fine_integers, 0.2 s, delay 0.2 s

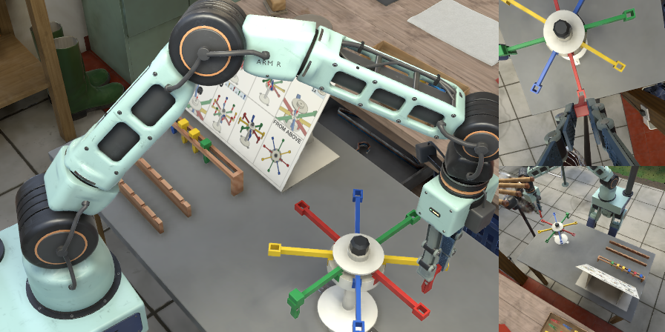R 485 -333 298, -1 1 -100, 100 7 -1, 20. Base. Camera -121 -688 1152, 41 57 -71, 82 -58 0
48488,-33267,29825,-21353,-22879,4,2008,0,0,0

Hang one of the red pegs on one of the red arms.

48466,-33192,29311,-21389,-22914,39,29,4,18,0
